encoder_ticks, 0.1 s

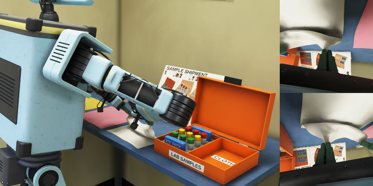R joints 66 52 -91 127 -163 55 -114, 422 -135 80, 62 34 -70, -46 89 2, 2. L joints 74 29 -99 118 16 -68 79, 431 20 78, 64 -31 -70, 43 90 0, 3. Torso joints 510. Base. Camera -542 -1171 636, 63 73 -28, 76 -65 2
2804,2639,1016,3492,193,2677,755,2,2894,2378,920,3391,2227,1270,2948,3,510,0,0,2048

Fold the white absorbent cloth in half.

2607,2631,1220,3494,186,2681,618,2,2881,2385,912,3398,2185,1282,2955,4,511,0,0,2048
